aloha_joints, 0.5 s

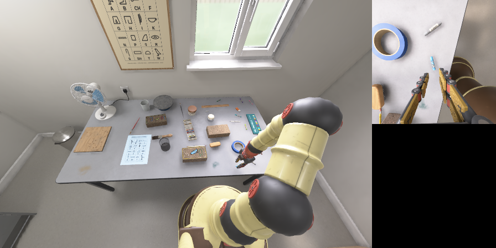R joints 35 10 48 108 1 14 -139, 353 -226 74, 0 0 -100, -97 -22 0, 30. Torso joints 249. Base. Head -3 53. Camera 50 185 993, 60 -3 -80, -5 -100 0
[0.614, 0.179, 0.832, 1.885, 0.010, 0.248, -2.420, 0.23, 0.249, 0.000, 0.000, 0.000, -0.050, 0.921]

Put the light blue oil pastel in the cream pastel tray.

[0.633, 0.203, 0.817, 1.857, 0.016, 0.267, -1.773, 0.23, 0.249, 0.000, 0.000, 0.000, -0.050, 0.921]
